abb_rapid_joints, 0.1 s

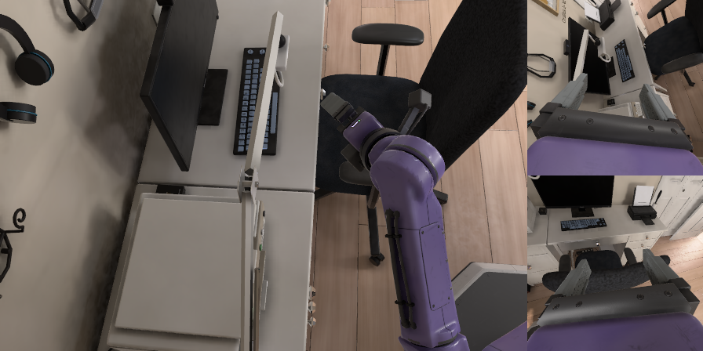R joints 151 93 50 129 67 55 -14, 525 -288 1211, 81 35 -46, 51 -80 30, 94. L joints 127 82 89 108 75 81 -75, 536 350 1311, 76 -28 -59, -65 -26 -71, 94. Torso joints 791. Camera 243 690 2007, 40 -21 -89, -63 -77 -10
T_ROB_R: MoveAbsJ [150.6,93.4,49.6,129.2,67.4,55.2,-14.2], vmax, fine, tool0;
T_ROB_R: g_MoveTo 94.0;
T_ROB_L: MoveAbsJ [127.4,82.0,88.9,108.1,75.2,81.5,-75.1], vmax, fine, tool0;
T_ROB_L: g_MoveTo 94.0;
Set_torso [791.2];

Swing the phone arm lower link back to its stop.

T_ROB_L: MoveAbsJ [126.8,80.8,86.7,112.3,61.0,77.5,-67.8], vmax, fine, tool0;
